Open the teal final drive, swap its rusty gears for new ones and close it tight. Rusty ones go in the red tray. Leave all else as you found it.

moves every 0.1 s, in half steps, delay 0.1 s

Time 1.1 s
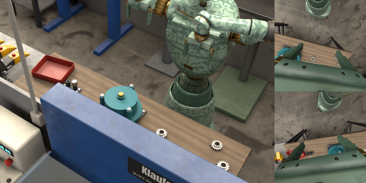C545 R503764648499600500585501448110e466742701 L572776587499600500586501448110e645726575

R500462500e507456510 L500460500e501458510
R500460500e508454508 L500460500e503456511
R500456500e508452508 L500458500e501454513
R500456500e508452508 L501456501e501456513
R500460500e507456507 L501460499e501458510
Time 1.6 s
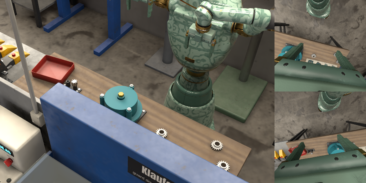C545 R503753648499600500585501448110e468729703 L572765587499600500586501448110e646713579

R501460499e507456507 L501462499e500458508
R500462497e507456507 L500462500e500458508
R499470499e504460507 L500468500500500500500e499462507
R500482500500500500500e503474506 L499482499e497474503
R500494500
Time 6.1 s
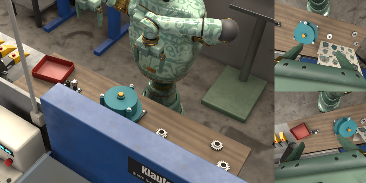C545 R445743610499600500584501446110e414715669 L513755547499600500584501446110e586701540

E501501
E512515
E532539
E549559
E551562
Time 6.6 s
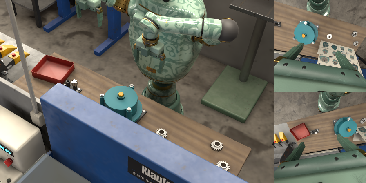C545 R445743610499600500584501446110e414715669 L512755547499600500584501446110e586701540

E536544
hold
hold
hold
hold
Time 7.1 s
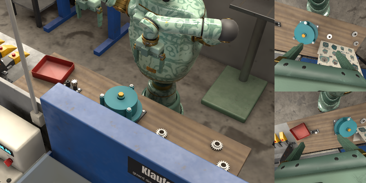C545 R445743610499600500584501446110e414715669 L512755547499600500584501446110e586701540

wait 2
R493520504500508500500 L497508499500520500496
R483544511499516498500 L492520496499544498490
R472570516499524498500 L487532492499570498500
R464588522500532500500 L483540492499588498492
R461598524502536499500 L483544492500598500500
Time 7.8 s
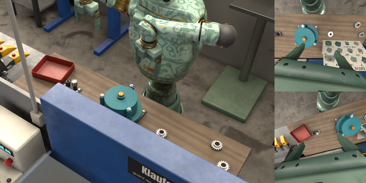C545 R442752612500600500577500437110e411722673 L511759546500600500563500422100e583706536

R461602524500538500500 L484544491502602499493
R461604524500538500500 L484546491502602499500
R461604524500538500500 L482546491500602500492
R461600524500536500500 L482546491500602500500
R465590523501532502500 L482546491500602500493
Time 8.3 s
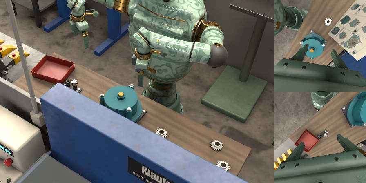C545 R431781619501600500550500414110e409739686 L506772544500600500473500404077e577724528

R473568518499524503500 L483544492500602500500e477578487
R483546511498516501500 L484544491500602500493
R492522506500508500500 L483546489500602500500
L482546491500602500492
R500500500 L482546491500602500500
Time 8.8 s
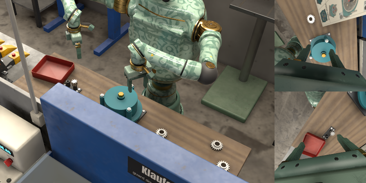C545 R425797623500600500532500405110e411746694 L501784541500600500405500468063e570745525

L483546492500602500493
L483546492500602500500
L483544492500602500493e483550511
L483542492500598500500e486542512
L484540491500590500497e484538513
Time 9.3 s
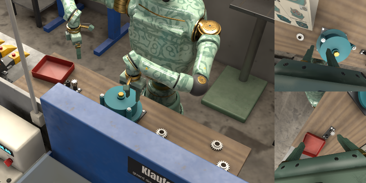C545 R425798623500600500532500405110e411746694 L496797539500600501420500560041e565763527

L488532493500572500500e491534511
L492524496498550501500e494524509
L496522498498530501500
L498520501500516500500
L500512500
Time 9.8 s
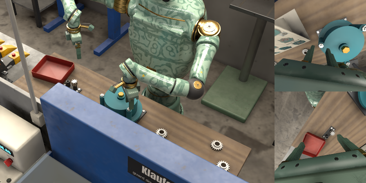C545 R425797623500600500532500405110e411746694 L493806537500600500468500595038e563771530

hold
hold
hold
hold
L499502503500520500494
L501504504500538500489e500500500
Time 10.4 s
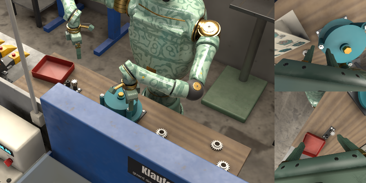C545 R425797623500600500532500405110e411746694 L493807537500600500472500596038e562772530

L499504506500542500500
L499504503500536500500
L499510503500526500500
L499516503500516500500
L501520502
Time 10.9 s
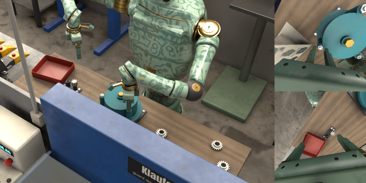C545 R425798623500600500532500405110e411746694 L493810538500600500504500600027e562775531

L500524500
L500516500
L501506502500500500473
hold
hold
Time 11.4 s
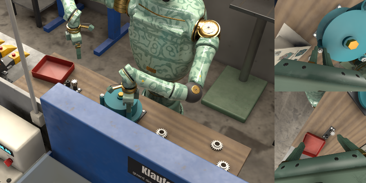C545 R425798623500600500532500405110e411746694 L492814538500600500505500600016e562779533

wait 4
L501498502500454500500
L501498502500408500500
L501498502498390501500
L501498502498388501500e508472487
L501498502498388501500
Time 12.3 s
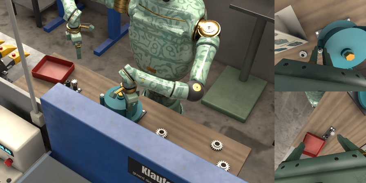C545 R425797623500600500532500405110e411746693 L492814538500600500453500588016e563774531

R501498502 L501498502500390500500
L502498503498390501500
L502498503498390501500e503474493
L502498503500390500500
L501498504500390500500
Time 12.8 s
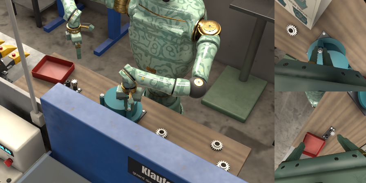C545 R425797623500600500532500405110e411746694 L492814538500600500400500503016e565766528

L499498503498390501500
L499498503498390501500
L499498503498390501500e502476496
L499498503499390503500
L499498503499390503500
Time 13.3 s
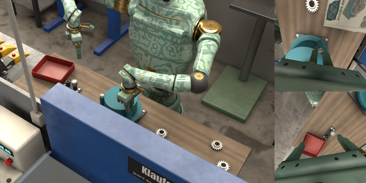C545 R425797623500600500532500405110e411746694 L493814538500600500447500415016e564758527

L499498503498390501500
L499498503498390501500
L498498501498390501500
L500498500498390501500
L500498500498390501500
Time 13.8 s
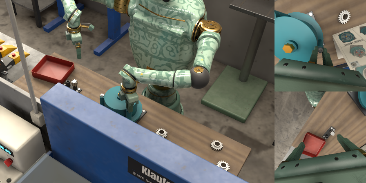C545 R425797623500600500532500405110e411746694 L493814538500600500547500412016e564749526

L500498500498390501500
L500498500498390501500e495472503
L500498500498390501500
L500498500497390499500
L502498499497390499500
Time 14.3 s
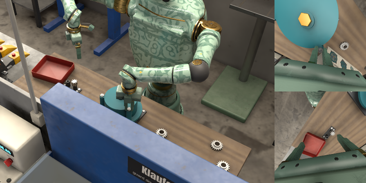C545 R425797623500600500532500405110e411746694 L492814538500600501600500496016e563741527

L502498499498398501510
L503498501498436501500
hold
hold
L500498500499508498500
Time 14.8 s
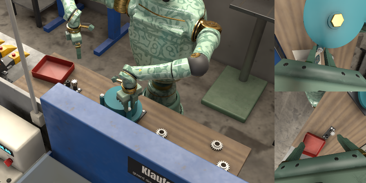C545 R425797623500600500532500405110e411746694 L493813538500600500579500562026e561735528

L500498500500546500500
L500500500500586500500
L500500500502602499500
L501500502502606499500
L501500502500606500500
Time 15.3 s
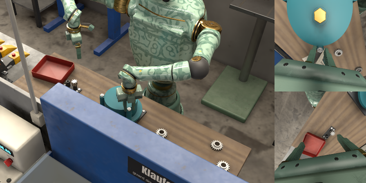C545 R425797623500600500532500405110e411746694 L492813538500600500599500513026e562739527

L500500500500606500500
L500498500502606499500
L500500500502606499500e503536498
L500500500502606499500
L501500502500606500500
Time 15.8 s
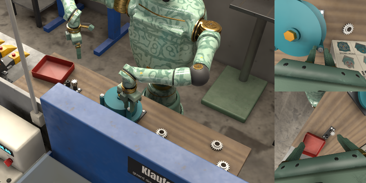C545 R425797623500600500532500405110e411746694 L492813538500600500564500423026e564748526

L501500502500606500500
L500500500502606499500
L502500499502606499500
L501500502500606500500
L501500502500606500500
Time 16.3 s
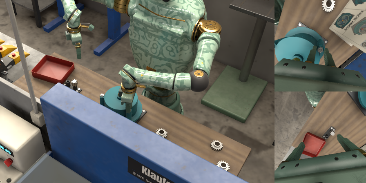C545 R425797623500600500532500405110e411746694 L492813538500600501469500405026e565756526

L500498500500606500500
L500500500500606500500e501532504
L500500500501606497500
L501500502501606497500
L501500502500606500500
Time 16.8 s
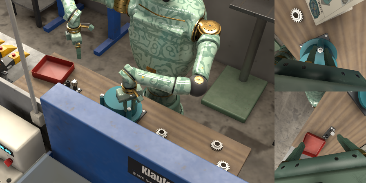C545 R425797623500600500532500405110e411746694 L492813538500600500403500475026e564763527

L500500500500606500500e498534508
L500498500502606499500
L500500500502604499500
L500500500500604500500
L501500502500606500500
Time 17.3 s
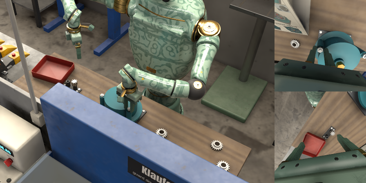C545 R425797623500600500532500405110e411746694 L492813538500600500427500568026e564771530

L501500502502600499500e493530514
L498500501500562500500
L500500500
L501498502500502500500
L501498502500500500474
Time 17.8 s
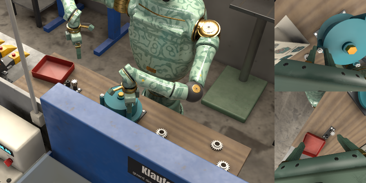C545 R425797623500600500532500405110e411746694 L492813538500600500486500599026e563777532

hold
hold
hold
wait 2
L501500502500454500500
L501500502500410500500
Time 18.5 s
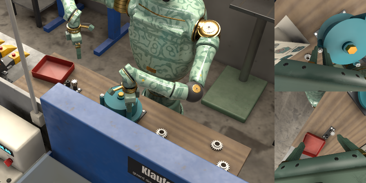C545 R425797623500600500532500405110e411746694 L492813538500600500482500598016e563777532

L501500502500394500500e504472488
L501500502498394501500
L501500502498394501500
L501500502500394500500
L501500502500394500500e503476493
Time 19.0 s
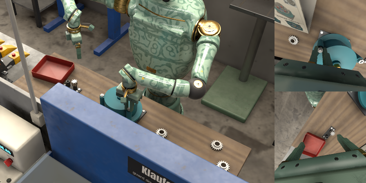C545 R425797623500600500532500405110e411746694 L492813538500600500408500539016e564769529

L501500502498394501500
L501500502498394501500
L501500502498394501500
L501500502498394501500
L501500502498394501500e501476497
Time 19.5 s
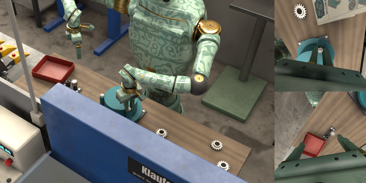C545 R425797623500600500532500405110e411746694 L492813538500600500418500443016e565761527

L501500502498394501500
L501500502498394501500
L501500502498394501500
L501498502498394501500
L501498502498394501500
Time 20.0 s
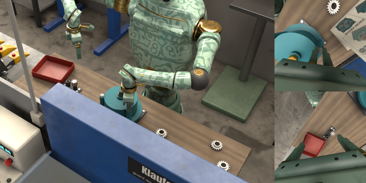C545 R425797623500600500532500405110e411746694 L493813538500600500505500400016e564753526

L501498502498394501500
L501498502498394501500e500480500
L501498502498394501500
L501498502498394501500
L501498502498394501500
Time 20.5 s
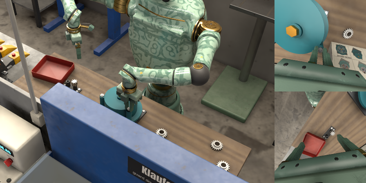C545 R425797623500600500532500405110e411746694 L492813538500600500587500451016e564746526

L501498502498394501500
L501498502498394501500
L501498502498394501500
L503498501500402500510
L503498501500438500500
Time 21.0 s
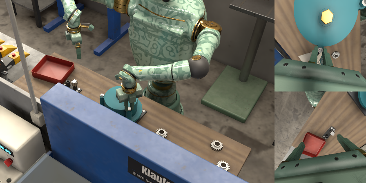C545 R425797623500600500532500405110e411746694 L492813538500600500589500547016e562737528

hold
hold
L500500500500508500500
L500500500500546500500
L500500500500586500500
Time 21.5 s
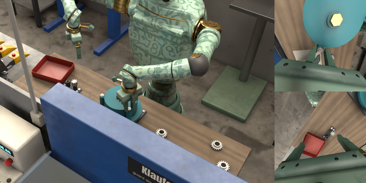C545 R425797623500600500532500405110e411746694 L493813538500600500583500556026e562735528

L500498500500602500500
L500500500502606499500
L501500502502606499500
L500500500500606500500
L500500500500606500500
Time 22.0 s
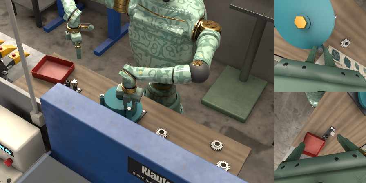C545 R425797623500600500532500405110e411746694 L492813538500600500593500464026e563743527

L501500502502606499500
L501500502502606499500
L500500500500606500500
L500498500500606500500
L502498499500606500500
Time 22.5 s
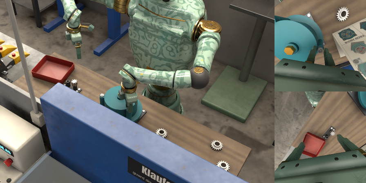C545 R425797623500600500532500405110e411746694 L492813538500600500519500402026e564751526

L501500502502606499500
L501500502502606499500
L500500500500606500500e498534504
L500500500500606500500
L501500502500606500500
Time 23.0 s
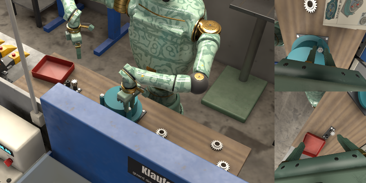C545 R425797623500600500532500405110e411746694 L492813538500600500427500432026e565759527

L500500500500604500500
L500500500499606498500
L500500500501606497500
L501500502502606499500e497534509
L501500502502606499500
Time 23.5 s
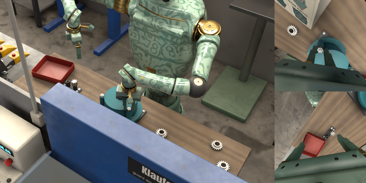C545 R425797623500600500532500405110e411746694 L492813538500600500403500525026e564766528

L500500500500606500500
L500500500500606500500
L500498500500606500500
L499498503502598499500e493530512
L501500502502560499500
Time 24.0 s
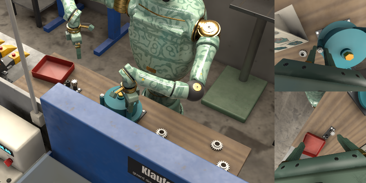C545 R425797623500600500532500405110e411746694 L492813538500600500469500595026e563774531

L500500500500520500500
hold
L501500502500500500474
hold
hold
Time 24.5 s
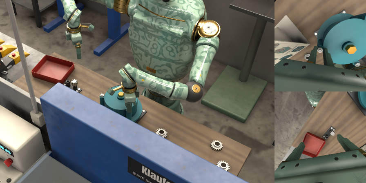C545 R425797623500600500532500405110e411746694 L492813538500600500486500599016e562777532

hold
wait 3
L501500502500456500500
L501500502498410501500
L501500502498394501500
L501500502498394501500e503474491
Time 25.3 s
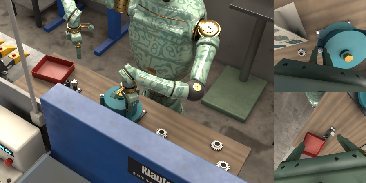C545 R425797623500600500532500405110e411746694 L492813538500600500446500584016e563774530

L501500502500394500500
L501500502500394500500
L501500502498392501500
L501500502498394501500e506476494
L501500502498394501500
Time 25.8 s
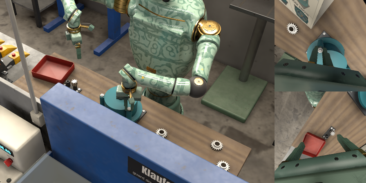C545 R425797623500600500532500405110e411746694 L492813538500600500400500499016e564765528

L501498502498394501500
L501498502498394501500
L499498503500394500500
L499498503500394500500e499478498
L499498503498394501500
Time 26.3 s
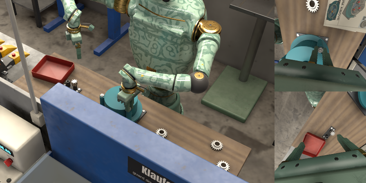C545 R425797623500600500532500405110e411746694 L493813538500600500447500415016e565757526

L501498502498394501500
L501498502498394501500
L501498502498394501500
L501498502498394501500
L501498502498394501500
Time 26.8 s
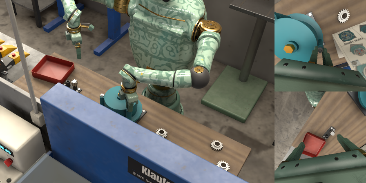C545 R425797623500600500532500405110e411746694 L492813538500600500544500410016e564750526

L500498500497394499500
L500498500497394499500
L500498500498394501500
L501498502498394501500e493474504
L501498502497394499500
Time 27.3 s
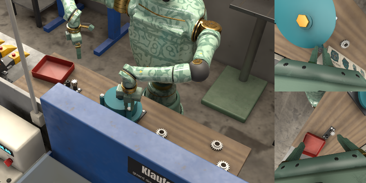C545 R425797623500600500532500405110e411746694 L492813538500600500599500489016e563741527

L503498501498394501500
L503498501498402501510
L503498501499440498500
L500498500500480500500
L500500500
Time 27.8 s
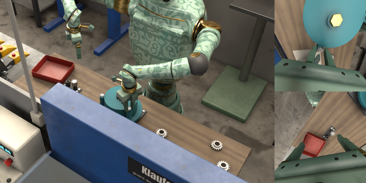C545 R425797623500600500532500405110e411746694 L493813538500600500579500561026e561734529

L500498500500508500500
L501498502500544500500
L501500502500584500500
L502500499500604500500
L502500499502606499500
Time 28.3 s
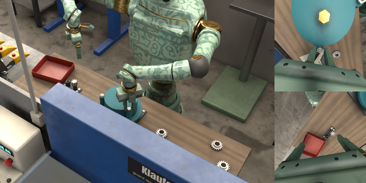C545 R425797623500600500532500405110e411746694 L492813538500600500597500523026e562737528

L500500500502606499500
L500500500500606500500
L500500500500606500500
L501500502502606499500
L501498502502606499500
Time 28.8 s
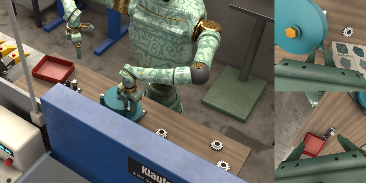C545 R425797623500600500532500405110e411746694 L492813538500600500571500430026e564745526

L500498500500606500500
L500500500500606500500
L501500502502606499500e503536501
L500500500502606499500
L500500500500606500500
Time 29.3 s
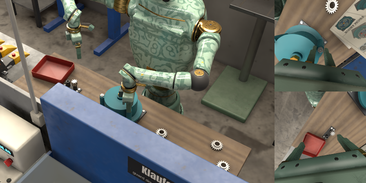C545 R425797623500600500532500405110e411746694 L493813538500600500479500402026e565754526

L501500502500606500500
L501500502500606500500
L500500500500606500500
L500500500501606497500
L500500500501606497500
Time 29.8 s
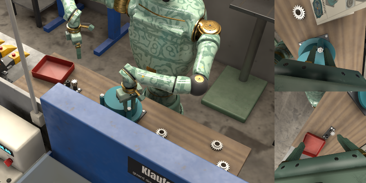C545 R425797623500600500532500405110e411746694 L493813538500600500406500466026e565762527

L500500500500606500500
L501500502500606500500e498534508
L501498502500606500500
L500498500502606499500
L500500500502606499500
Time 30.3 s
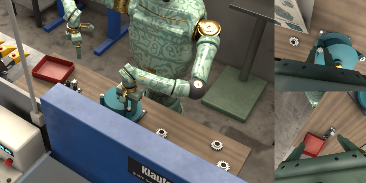C545 R425797623500600500532500405110e411746694 L493813538500600500421500561026e564769529

L500500500500604500500e494534513
L498500501500598500500
L501500502500562500500
hold
hold
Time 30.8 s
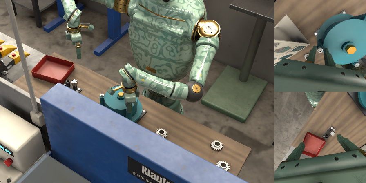C545 R425797623500600500532500405110e411746694 L493813538500600500486500599026e563776532

L500500500500500500474
hold
hold
hold
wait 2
L501498502500454500500
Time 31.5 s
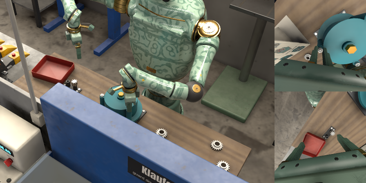C545 R425797623500600500532500405110e411746694 L493813538500600500486500599016e563777532

L501498502500410500500
L501498502500396500500e505472489
L501498502498394501500
L501498502498394501500
L501498502500394500500
